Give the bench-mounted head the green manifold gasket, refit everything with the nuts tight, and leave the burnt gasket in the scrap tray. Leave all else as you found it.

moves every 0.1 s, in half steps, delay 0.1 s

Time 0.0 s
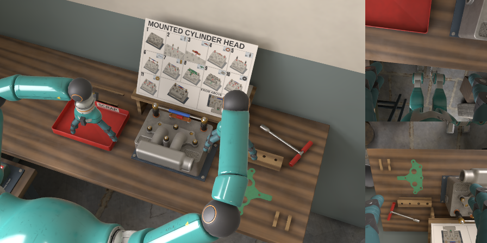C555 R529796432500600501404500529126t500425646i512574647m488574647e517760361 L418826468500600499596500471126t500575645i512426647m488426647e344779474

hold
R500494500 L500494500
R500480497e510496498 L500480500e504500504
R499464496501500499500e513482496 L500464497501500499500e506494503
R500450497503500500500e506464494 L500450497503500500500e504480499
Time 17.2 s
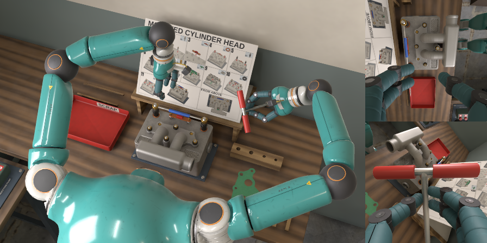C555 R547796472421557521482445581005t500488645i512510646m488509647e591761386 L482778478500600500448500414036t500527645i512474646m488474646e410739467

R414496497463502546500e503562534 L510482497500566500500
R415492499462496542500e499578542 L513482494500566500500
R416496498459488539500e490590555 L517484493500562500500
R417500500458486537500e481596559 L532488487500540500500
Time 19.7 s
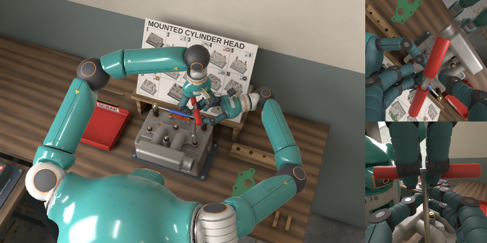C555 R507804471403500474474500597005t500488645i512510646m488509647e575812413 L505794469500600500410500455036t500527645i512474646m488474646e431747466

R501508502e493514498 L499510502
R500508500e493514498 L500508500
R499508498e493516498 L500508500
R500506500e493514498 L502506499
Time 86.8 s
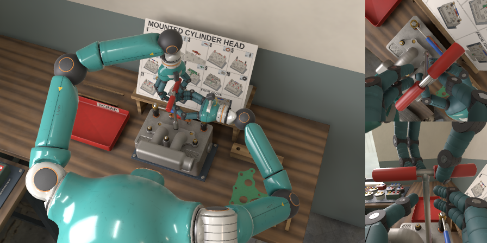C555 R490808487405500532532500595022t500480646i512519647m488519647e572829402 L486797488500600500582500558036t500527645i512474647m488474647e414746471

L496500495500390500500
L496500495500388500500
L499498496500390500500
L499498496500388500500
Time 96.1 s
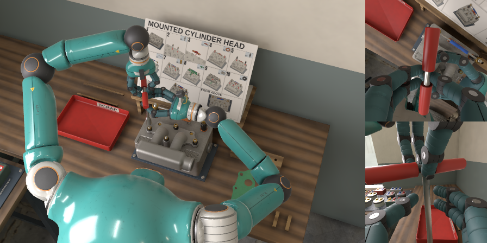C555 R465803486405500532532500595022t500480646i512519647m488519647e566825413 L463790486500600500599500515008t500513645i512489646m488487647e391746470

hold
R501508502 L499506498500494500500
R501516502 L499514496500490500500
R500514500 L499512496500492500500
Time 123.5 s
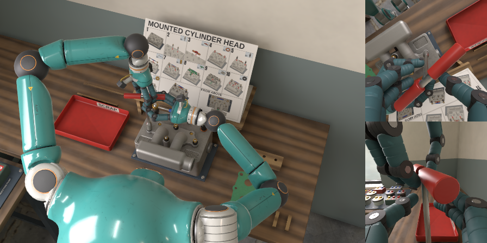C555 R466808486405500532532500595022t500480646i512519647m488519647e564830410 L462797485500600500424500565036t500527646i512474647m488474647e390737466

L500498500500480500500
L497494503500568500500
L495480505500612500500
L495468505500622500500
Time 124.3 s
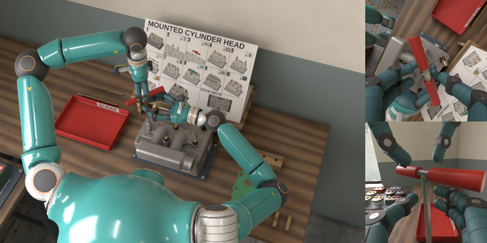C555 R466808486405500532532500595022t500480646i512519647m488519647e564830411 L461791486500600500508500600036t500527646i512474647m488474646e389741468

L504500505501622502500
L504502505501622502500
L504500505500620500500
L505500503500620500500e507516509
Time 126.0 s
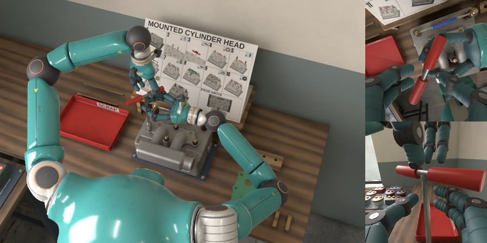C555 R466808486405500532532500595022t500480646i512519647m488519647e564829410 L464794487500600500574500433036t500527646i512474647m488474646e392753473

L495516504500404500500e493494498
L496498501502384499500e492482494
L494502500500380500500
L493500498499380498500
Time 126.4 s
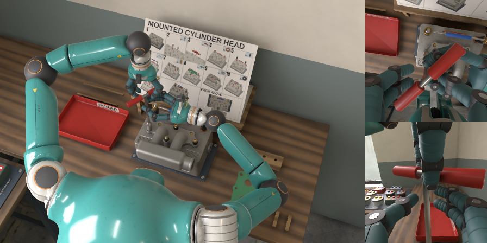C555 R466808486405500532532500595022t500480646i512519647m488519647e564830411 L463798487500600500600500496037t500527646i512474647m488473646e391751473

L495496497501378498500m500501500
L495498497500378500500e495476489
L496500495500380500500
L496500495500380500500
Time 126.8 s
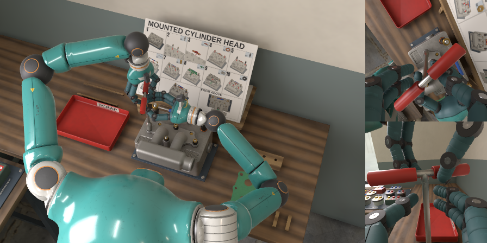C555 R466808486405500532532500595022t500480646i512519647m488519647e564830411 L462797487500600500566500575037t500527646i512474647m488473647e389746470

L498500494500378500500
L499500496500378500500
L501500496499378498500m500501500e500472485
L502500493499380498500
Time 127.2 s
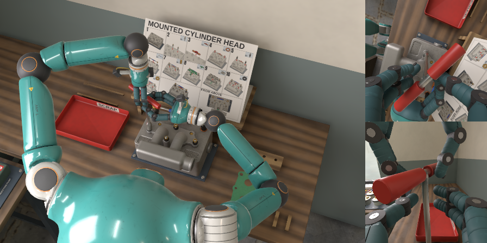C555 R466808486405500532532500595022t500480646i512519647m488519647e564830411 L461798486500600500482500598036t500527646i512474647m488473647e389742468

L502498493500380500500
L505502495500378500500
L505500496500396500500m500501500
L502498499500480500500
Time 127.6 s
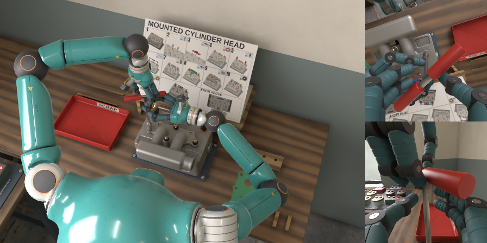C555 R466808486405500532532500595022t500480646i512519647m488519647e564830410 L462797485500600500412500548036t500527646i512474647m488474647e390737466

L497494503500568500500
L493480506500612500500
L495468505500620500500
L497470505500620500500e501506504
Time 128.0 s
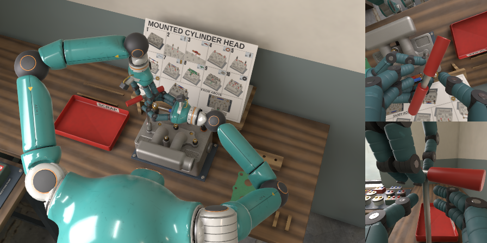C555 R466808486405500532532500595022t500480646i512519647m488519647e564830410 L462794485500600500444500583036t500527646i512474647m488474647e389740467

L499480504501622502500
L502490506501622502500
L502496508500620500500
L502500506500620500500
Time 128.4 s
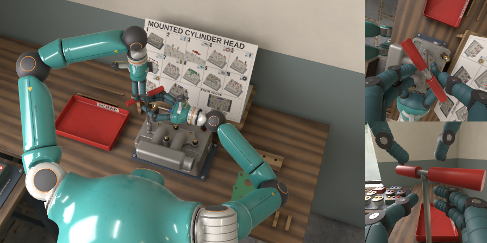C555 R466808486405500532532500595022t500480646i512519647m488519647e564830411 L461791486500600500530500595036t500527646i512474647m488474647e390743469

L503500503500622500500
L505500503501622502500e508516508
L507500502501622502500
L507500502500620500500
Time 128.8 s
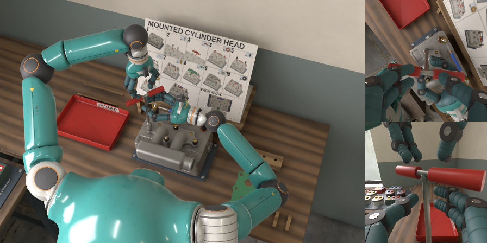C555 R466808486405500532532500595022t500480646i512519647m488519647e564829411 L462791487500600500593500536036t500527646i512474647m488474647e391748471

L506502500500622500500
L506500498500622500500
L505504496501614502500e504496499
L504526499500572500500
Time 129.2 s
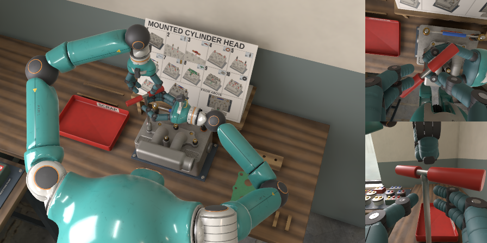C555 R466808486405500532532500595022t500480646i512519647m488519647e564830410 L464791487500600500586500450036t500527646i512474647m488474647e393750473

L500544500500518500500
L497538503500458500500e492504500
L495512504500412500500
L496498501499392498500
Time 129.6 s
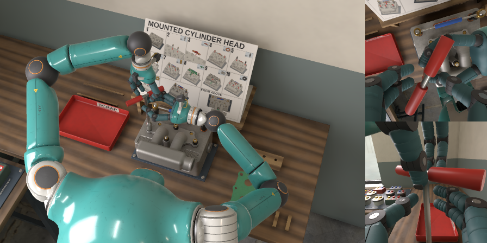C555 R466808486405500532532500595022t500480646i512519647m488519647e564829410 L463798488500600500587501451036t500527646i512474647m488474647e391750472

L496502499499388498500
L494500500500388500500
L494498500500390500500
L495500497500388500500m500499500e495476489
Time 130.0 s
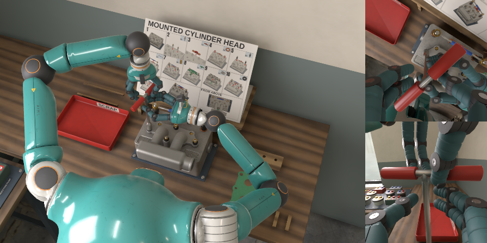C555 R466808486405500532532500595022t500480646i512519647m488519647e564830410 L462797487500600500595500531036t500527646i512474647m488474647e390748471

L496500495500388500500
L496500495500388500500
L496500495500390500500
L499500496500390500500m500501500
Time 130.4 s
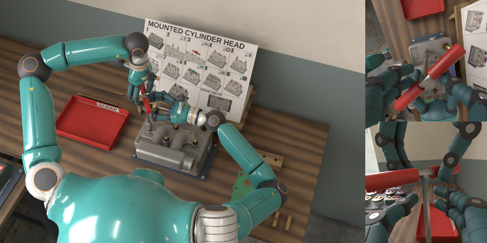C555 R466808486405500532532500595022t500480646i512519647m488519647e564830410 L461798486500600500542500591037t500527646i512474647m488473647e389743469

L499500496500388500500
L501500496500388500500
L502498493500388500500
L502500493500388500500
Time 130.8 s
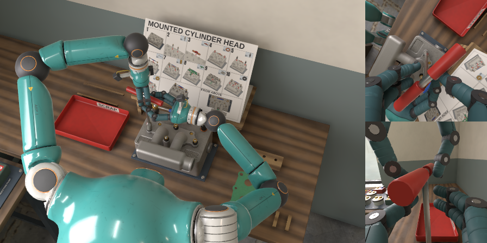C555 R466808486405500532532500595022t500480646i512519647m488519647e564830410 L462797485500600499452500588037t500527646i512474647m488473647e389740467

L503500495502396499500
L503500497500434500500
L502500499500476500500
hold
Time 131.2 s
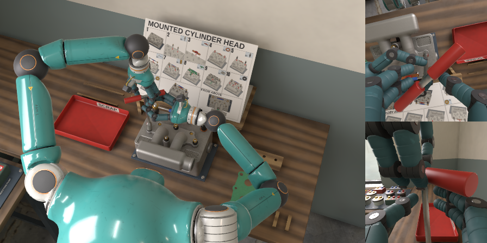C555 R466808486405500532532500595022t500480646i512519647m488519647e564830410 L462797485500600500416500554036t500527646i512474647m488473647e390737466

hold
L499498502500546500500
L497494503500594500500
L495480505500612500500
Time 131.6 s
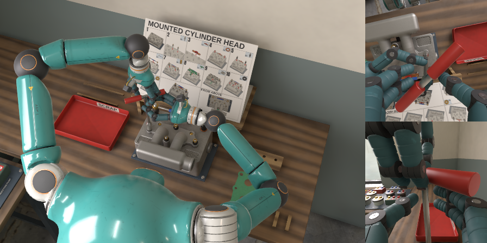C555 R466808486405500532532500595022t500480646i512519647m488519647e564830410 L462797485500600500430500572036t500527646i512474647m488474647e389739467

L497466505500612500500
L499470504500612500500e503504503
L502480506501614502500
L502490506501614502500
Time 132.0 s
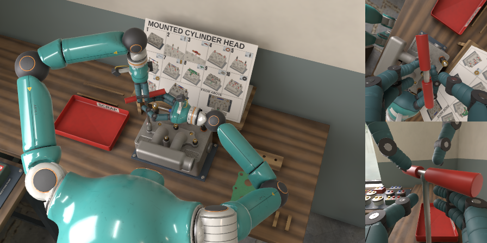C555 R466808486405500532532500595022t500480646i512519647m488519647e564830411 L461792486500600500506500600036t500527646i512474647m488474647e389741468

L502496506498614501500
L502500506498614501500
L505500503500614500500
L507500502502614499500e506514507
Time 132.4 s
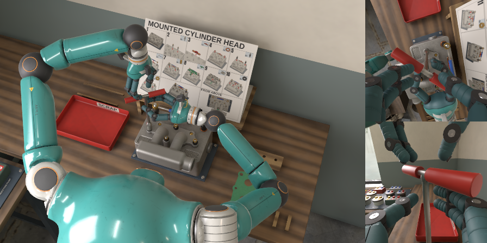C555 R466808486405500532532500595022t500480646i512519647m488519647e564830411 L462791487500600500585500553036t500527646i512474647m488474647e390746470

L506502500500614500500
L504500501501614502500
L504502501501614502500
L506500498500614500500
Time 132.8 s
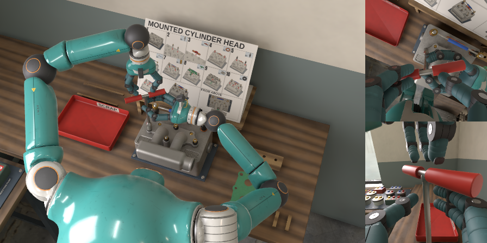C555 R466808486405500532532500595022t500480646i512519647m488519647e564830410 L463791487500600500598500482036t500527646i512474647m488474647e392750472

L505500496500612500500e502500501
L505500495500614500500e501490498
L503502495500606500500
L495520497500566500500
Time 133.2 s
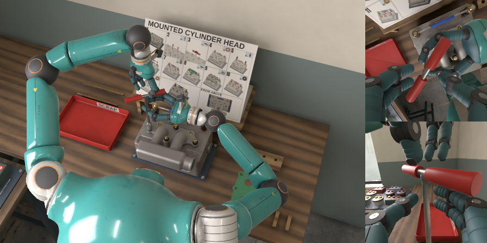C555 R466808486405500532532500595022t500480646i512519647m488519647e564830411 L464791487500600500553500415036t500527646i512474647m488474647e393750473

L489540499
L492536500500504500500
L498520501
hold
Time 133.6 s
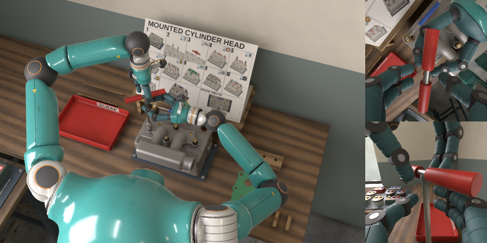C555 R466808486405500532532500595022t500480646i512519647m488519647e564830411 L463797486500600500534500406036t500527646i512474647m488474647e390754474

hold
hold
Lt500496500i500504500m500505500
Lt500495500i500505500
Lt500495500i500505500m500505500
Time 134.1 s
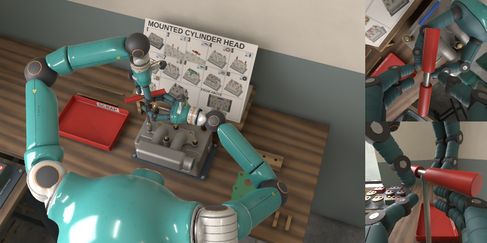C555 R466808486405500532532500595022t500480646i512519647m488519647e564830411 L463798486500600500535500406031t500524646i512476647m488477647e390754474

Lt500495500i500505500m500505500
Lt500495500i500505500m500505500
Lt500495500i500505500m500505500
Lt500495500i500505500m500505500
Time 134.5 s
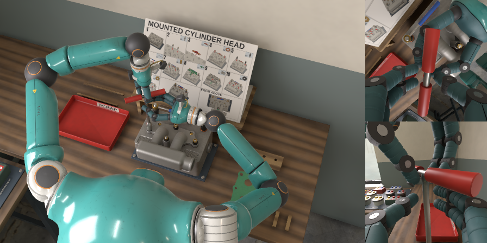C555 R466808486405500532532500595022t500480646i512519647m488519647e564830411 L463798486500600500535500406020t500519646i512482647m488482647e390754474

Lt500495500i500505500m500505500
Lt500495500i500505500m500505500
Lt500495500i500505500m500506500
Lt500500499i500505500m500501500
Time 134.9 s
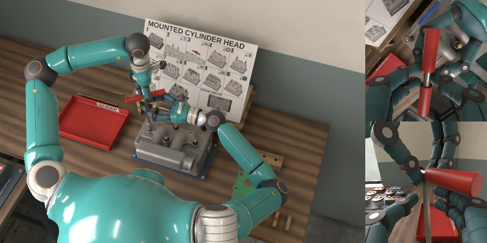C555 R466808486405500532532500595022t500480646i512519647m488519647e564830411 L463798486500600500535500406011t500514646i512487647m488486648e390754474

Lt500496498i500502499m500504498
Lt500490496i500506497m500508496
Lt500484493i500509495m500512495
Lt500483492i500511495m500513495
Lt500484493
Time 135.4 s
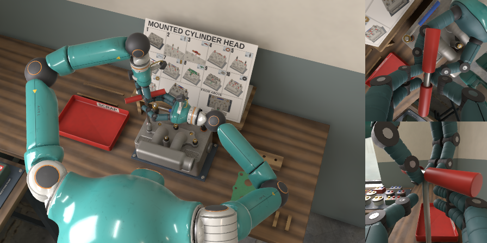C555 R466808486405500532532500595022t500480646i512519647m488519647e564830411 L463798486500600500535500406008t500513645i512488646m488487647e390754474

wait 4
L500498500
hold
hold
L500496500500458500500
L500496500500416500500e498482492
L500498500500398500500
L499498498500398500500
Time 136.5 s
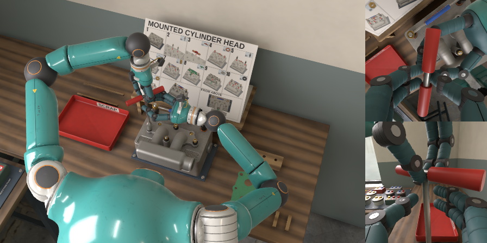C555 R466808486405500532532500595022t500480646i512519647m488519647e564829411 L463797486500600500568500427008t500513645i512488646m488487647e390751473

L499500498500400500500
L498498499500398500500
L498498501502398499500e495478491
L499498498502398499500
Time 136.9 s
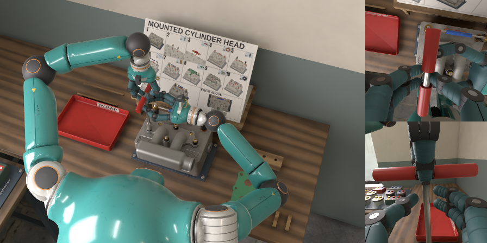C555 R466808486405500532532500595022t500480646i512519647m488519647e564830411 L462797486500600500600500493008t500513645i512488646m488487647e390748471

L501500498499398498500
L499500498499398498500
L499498498500398500500
L499498498500406500500e504478491
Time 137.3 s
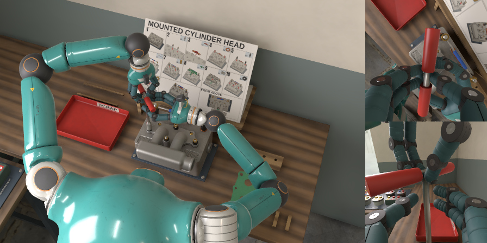C555 R466808486405500532532500595022t500480646i512519647m488519647e564830411 L462798486500600500577500564008t500513645i512488646m488487647e389745470

L502498499500440500500
L500498500500478500500
hold
L500498500
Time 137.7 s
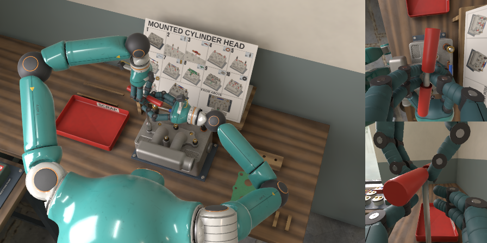C555 R466808486405500532532500595022t500480646i512519647m488519647e564830411 L463798486500600500549500587008t500513645i512488646m488487647e390743469

L500496500
R500494500500496500500 L500486500
R501486502500492500500 L500472500
R501472502500490500500 L499460498
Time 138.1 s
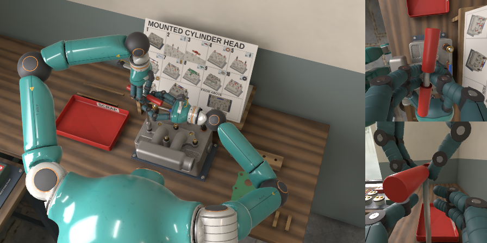C555 R466807486404500529529500596022t500480646i512519647m488519647e564829412 L463795486500600500549500587008t500513645i512488646m488487647e390742468

R500458500500490500500 L499452498500504500500
R500446500500490500500e503464526 L500444500500520500500
R502444499499490498500 L503440497501536502500
R513452488499490498500 L512448484501546502500t500485493m500514494
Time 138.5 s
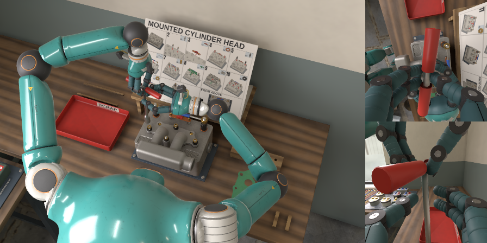C555 R466796486402500522522500598022t500480646i512519647m488519647e564822417 L463783486500600500561500579008t500513645i512488646m488487647e392738467

R525464472500490500500 L525462470500548500500
R536480459501490502500 L534478459500546500500
R542492451500490500500 L540490449500546500500
R544498450500490500500 L543498446500546500500
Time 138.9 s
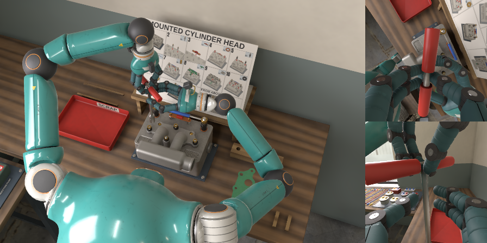C555 R473791478401500515515500599022t500480646i512519647m488519647e569821413 L469778477500600500585500553008t500513645i512488646m488487647e397737466

R542498451500490500500 L544498448500546500500
R539500454500490500500 L539498454500546500500
R533500462500490500500 L532498460500544500500
R519500478 L518498476500528500500
